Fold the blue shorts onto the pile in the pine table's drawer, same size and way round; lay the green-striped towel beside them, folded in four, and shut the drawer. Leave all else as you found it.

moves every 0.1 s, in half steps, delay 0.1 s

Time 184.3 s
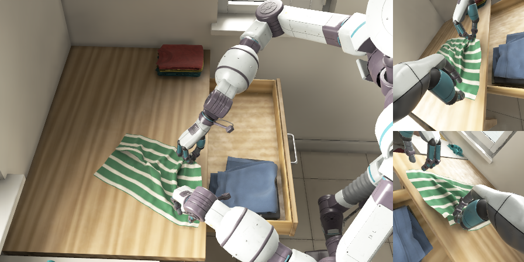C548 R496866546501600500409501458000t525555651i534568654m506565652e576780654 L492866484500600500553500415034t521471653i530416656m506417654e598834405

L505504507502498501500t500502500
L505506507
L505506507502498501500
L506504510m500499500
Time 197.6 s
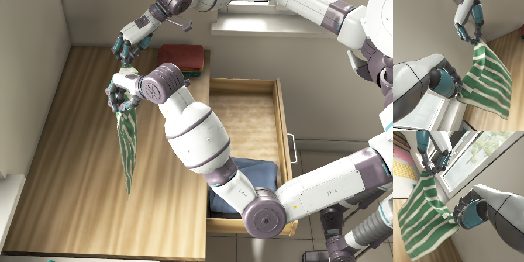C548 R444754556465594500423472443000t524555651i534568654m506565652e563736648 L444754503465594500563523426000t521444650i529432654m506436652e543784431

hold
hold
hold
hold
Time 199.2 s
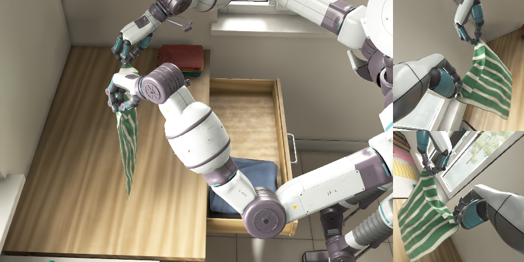C548 R444754556465594500423472443000t524555651i534568654m506565652e563736648 L444754503465594500563523426000t521444650i529432654m506436652e543784431

hold
hold
hold
hold
hold
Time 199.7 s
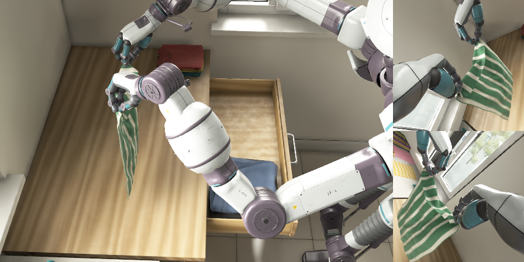C548 R444754556465594500423472443000t524555651i534568654m506565652e563736648 L444754503465594500563523426000t521444650i529432654m506436652e543784431

hold
hold
hold
hold
R490504501499500497500 L491504500499500497500
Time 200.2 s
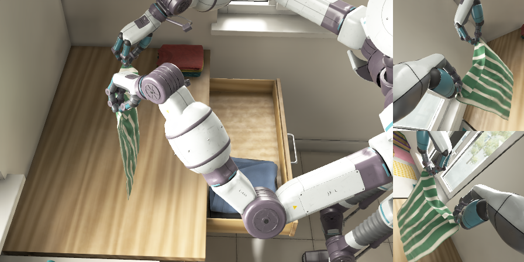C548 R444754556465594500423472443000t524555651i534568654m506565652e563736648 L444754503465594500563523426000t521444650i529432654m506436652e543784431

R478510502 L480510498
R471516502500500496500 L471514498500500496500
R470520500 L469518499
R472520501499500497500e486500483 L471518498501500498500
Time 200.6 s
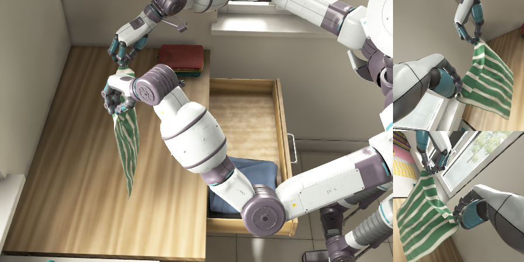C548 R440756556468595500422474443000t524555651i534568654m506565652e561736646 L440756502468595500563521426000t521444650i529432654m506436652e543783432

R476522503499500497500 L478524499501500498500
R483524502499500497500 L485528498499500497500
R491534500 L491536500499500497500
R499540502501500498500 L498540499499500497500
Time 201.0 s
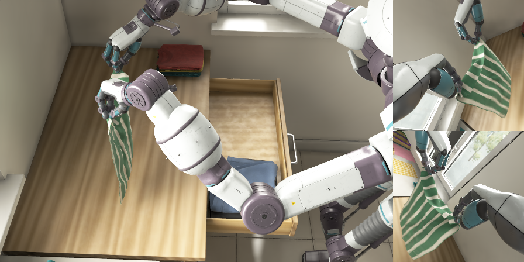C548 R436761556470595500422475443000t524555651i534568654m506565652e559737643 L436761502470595500564520426000t521444650i529432654m506436652e542782434

R508544502500500496500 L507544499
R519546503 L519546499500500496500
R527548501499500497500 L526548498
R532548500499500497500e516512520 L530546499500500496500
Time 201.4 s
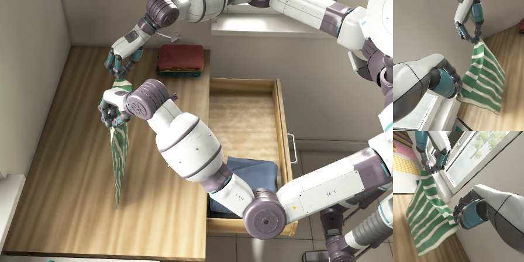C548 R438770557472596500421477443000t524555651i534568654m506565652e559741644 L438770502472596500564519426000t521444650i529432654m506436652e545788433

R534546500500500496500 L535546499
R536542501500500496500 L538542498500500496500
R539540499500500496500 L539540499
R541538500500500496500 L541538500500500496500
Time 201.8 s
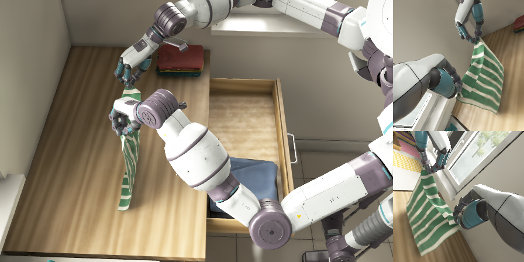C548 R445780557474597500421479443000t524555651i534568654m506565652e563744648 L445779502474597500565518426000t521444650i529432654m506436652e549796429

R543536501 L543538501500500496500
R546536500500500496500 L544534499500500496500
R546534500 L546534500500500496500
R547534498500500496500e522506521 L547532501500500496500
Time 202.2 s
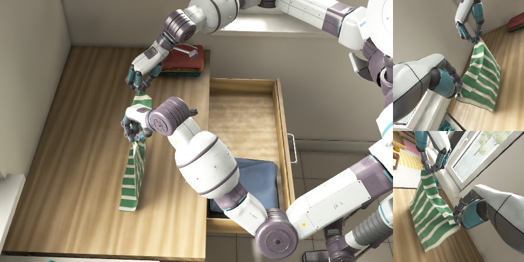C548 R454787557476597500420481443000t524555651i534568654m506565652e567747653 L454787502476597500565516426000t521444650i529432654m506436652e554803426

R548534499500500496500 L547534501500500496500
R548534499500500496500 L548536499500500496500
R548536499498500495500 L547536498500500496500
R546534500 L546536500498502495500
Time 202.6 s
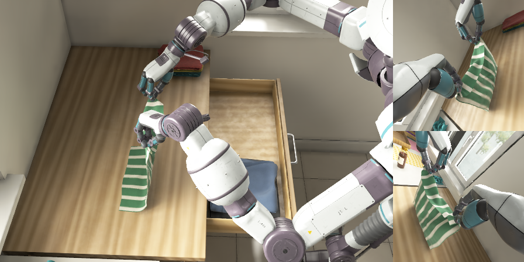C548 R463794557478598500420483443000t524555651i534568654m506565652e572749657 L464794502478598500566515426000t521444650i529432654m506436652e560809422

R546536500500500496500 L546534500498502495500
R546536500500500496500 L547536501500500496500
R547536498e521506516 L546536500500500496500
R547534498500500496500 L546534500500500496500
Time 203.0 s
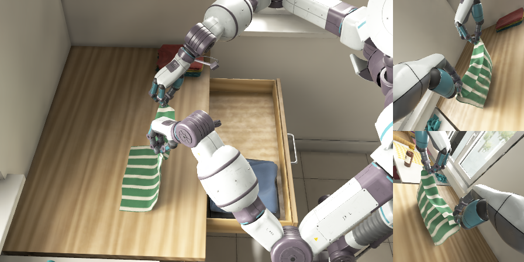C548 R473801557481598500419484443000t524555651i534568654m506565652e576752661 L473801502481598500566513426000t521444650i529432654m506436652e566815419

R545532502500500496500 L546532500500500496500
R544534499 L546534500500500496500
R543534501500500496500 L541534500500500496500
R541532500500500496500 L541532500500500496500
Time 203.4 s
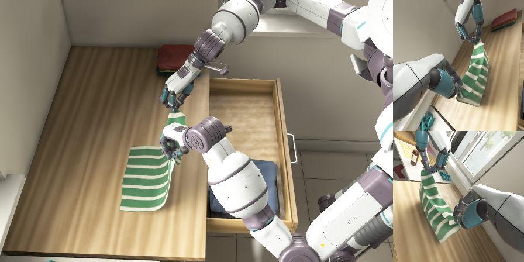C548 R482808557483599500419486443000t524555651i534568654m506565652e581754664 L482808502483599500566511426000t521444650i529432654m506436652e572821416

R541530500500498496500 L541530500500500496500
R538528501500498496500 L539528499e526524494
R538526501500500496500e515504510 L537526500500500496500e525522496
R537526500500500496500e515502510 L536526501
